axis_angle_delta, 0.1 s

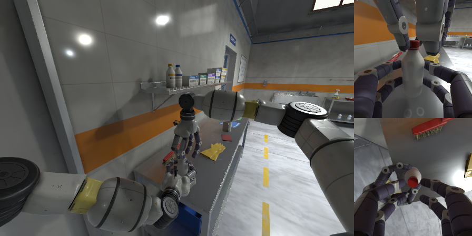R 756 -351 215, 0 0 -100, 36 -93 0, 45, tips 29 -35 235, 29 35 234, -29 34 234, -29 -34 234. L 777 -337 111, 78 -61 -14, -61 -79 0, 59, tips 29 41 234, 29 -44 234, -29 -43 234, -29 42 233. Camera 156 -36 675, 88 -37 -31, -39 -92 0

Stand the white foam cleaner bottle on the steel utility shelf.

right position: 0.2 -0.4 0.1; rotation: -0.02 -0.05 1.00 9.3; gripper: 4.5; thumb: 0.0 0.0 0.0; index: 0.0 0.0 0.0; middle: 0.0 0.1 0.0; ring: 0.0 -0.1 0.0
left position: 0.0 0.0 0.1; rotation: -0.54 -0.82 0.17 0.1; gripper: 4.5; thumb: 0.0 -1.4 -0.4; index: 0.0 2.5 -0.7; middle: 0.0 2.4 -0.7; ring: 0.0 -2.2 -0.6
